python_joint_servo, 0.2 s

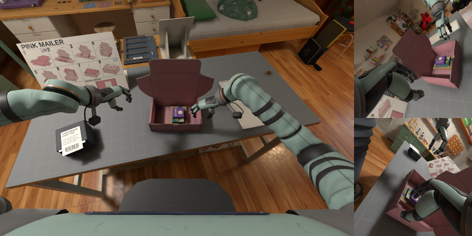R joints 33 37 -31 104 98 -89 -9, 418 -105 123, 0 3 -100, 16 99 3, 44, tips 13 12 105, 17 68 106, 3 69 105. L joints 46 82 -58 132 57 -43 54, 415 197 206, 18 -12 -98, -78 59 -21, 30, tips 13 -18 105, 18 -60 105, 4 -60 105. Torso joints 348. Base. Head 0 55. Camera 82 1 626, 54 0 -84, 0 -100 0
right.servo_j([0.574, 0.649, -0.549, 1.823, 1.711, -1.555, -0.151])
right.gripper.move(0.044)
right.move_thumb(0.013, 0.012, 0.105)
right.move_index(0.017, 0.068, 0.106)
right.move_middle(0.003, 0.069, 0.105)
left.servo_j([0.809, 1.426, -1.004, 2.302, 1.002, -0.758, 0.936])
left.gripper.move(0.030)
left.move_thumb(0.013, -0.018, 0.105)
left.move_index(0.018, -0.060, 0.105)
left.move_middle(0.004, -0.060, 0.105)
torso.move(0.348)
base.move(0.000, 0.000, 0.000)
head.move(0.002, 0.959)

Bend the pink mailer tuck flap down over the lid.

right.servo_j([0.604, 0.633, -0.541, 1.741, 1.766, -1.562, -0.246])
right.gripper.move(0.041)
right.move_thumb(0.013, 0.013, 0.104)
right.move_index(0.017, 0.065, 0.105)
right.move_middle(0.003, 0.067, 0.105)
left.servo_j([0.927, 1.294, -0.940, 2.309, 1.015, -1.099, 1.271])
